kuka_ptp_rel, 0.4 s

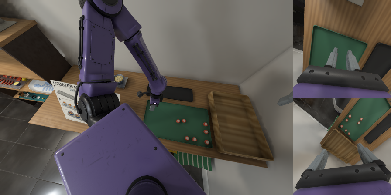R joints 152 31 50 92 -4 -111 79, 467 -160 1278, 0 0 -100, 0 100 0, 94. L joints 145 32 11 139 -54 -42 22, 297 228 937, -16 -2 -99, 69 71 -13, 30. Torso joints 819. Base. Head 49 60. Camera 94 50 1517, 33 37 -87, 75 -66 0

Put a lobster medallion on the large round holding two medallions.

R: PTP_REL {A1 -0.03, A2 0.04, A3 0.00, A4 0.07, A5 -0.08, A6 0.08, A7 -0.01}
L: PTP_REL {A1 -1.03, A2 6.69, A3 1.79, A4 -0.08, A5 -14.23, A6 -4.32, A7 13.49}
